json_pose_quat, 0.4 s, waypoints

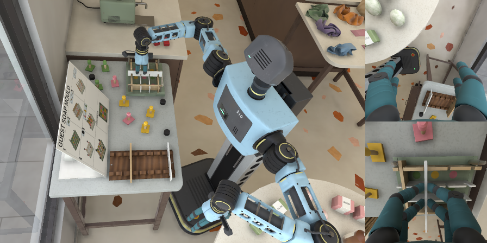R 301 -512 958, -1 -1 -100, -31 -95 1, 0, tips 19 -8 130, 19 8 131, -19 8 131, -19 -8 131. L 345 296 1050, 0 0 -100, 100 -5 0, 112, tips 19 66 131, 19 -66 131, -19 -66 131, -19 66 131. Base. Camera 691 454 2031, -35 -46 -81, -90 41 16
{"right": {"position": [0.301, -0.512, 0.958], "rotation": [0.006, 0.988, -0.157, -0.002], "gripper": 0.000, "thumb": [0.019, -0.008, 0.130], "index": [0.019, 0.008, 0.131], "middle": [-0.019, 0.008, 0.131], "ring": [-0.019, -0.008, 0.131]}, "left": {"position": [0.345, 0.296, 1.050], "rotation": [0.000, 0.726, 0.688, 0.001], "gripper": 0.112, "thumb": [0.019, 0.066, 0.131], "index": [0.019, -0.066, 0.131], "middle": [-0.019, -0.066, 0.131], "ring": [-0.019, 0.066, 0.131]}, "base": [0.000, 0.000, 0.000]}

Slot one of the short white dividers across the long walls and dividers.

{"right": {"position": [0.302, -0.511, 0.954], "rotation": [0.007, 0.988, -0.153, 0.002], "thumb": [0.019, 0.004, 0.125], "index": [0.019, -0.011, 0.120], "middle": [-0.019, -0.011, 0.121], "ring": [-0.019, 0.011, 0.121]}, "left": {"rotation": [0.001, 0.726, 0.688, 0.001]}}
